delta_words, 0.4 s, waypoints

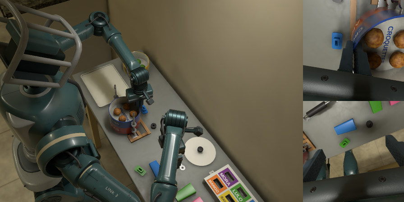R 107 968 502, 1 100 0, 33 0 -94, 110. L -11 1110 805, 0 100 0, -94 0 -33, 5. Base. Camera 1214, 3 80 60, 100 -4 0

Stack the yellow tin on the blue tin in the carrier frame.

R right 0 ccw 1 L up 5 tipaway 0 open 12 B500500500
